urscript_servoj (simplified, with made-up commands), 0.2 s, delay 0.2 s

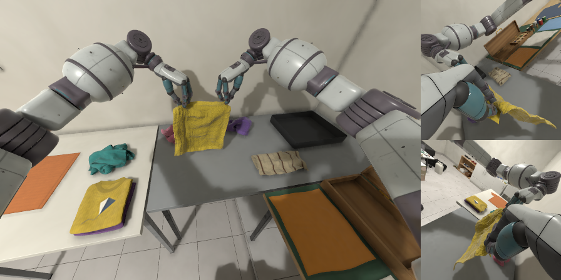R joints 107 40 -65 71 120 -90 -68, 797 -192 1117, -3 14 -99, -20 97 15, 0, tips 21 50 152, 31 60 154, 6 61 153. L joints 108 25 -65 68 116 -88 -64, 800 8 1116, -4 -14 -99, 32 94 -14, 0, tips 21 -45 154, 29 -66 155, 4 -63 156. Torso joints 451. Base. Head -10 42. Camera 213 -14 1414, 73 -13 -67, -17 -98 0
right: servoj([1.8725, 0.7064, -1.1385, 1.2411, 2.1003, -1.5740, -1.1844])
right: rq_move(255)
right: set_thumb([0.021, 0.050, 0.152])
right: set_index([0.031, 0.060, 0.154])
right: set_middle([0.006, 0.061, 0.153])
left: servoj([1.8780, 0.4341, -1.1327, 1.1902, 2.0226, -1.5296, -1.1143])
left: rq_move(255)
left: set_thumb([0.021, -0.045, 0.154])
left: set_index([0.029, -0.066, 0.155])
left: set_middle([0.004, -0.063, 0.156])
set_torso([0.451])
set_base([0.000, 0.000, 0.0000])
set_head([-0.1747, 0.7344])

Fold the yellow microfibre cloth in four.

right: servoj([1.8470, 0.7046, -1.1654, 1.2332, 2.0968, -1.5599, -1.2410])
right: set_thumb([0.026, 0.082, 0.137])
right: set_index([0.028, 0.037, 0.143])
right: set_middle([0.007, 0.052, 0.148])
left: servoj([1.8560, 0.4172, -1.1574, 1.1568, 2.0288, -1.5508, -1.2084])
left: set_thumb([0.026, -0.084, 0.137])
left: set_index([0.028, -0.042, 0.144])
left: set_middle([0.007, -0.049, 0.147])
set_head([-0.1757, 0.7346])
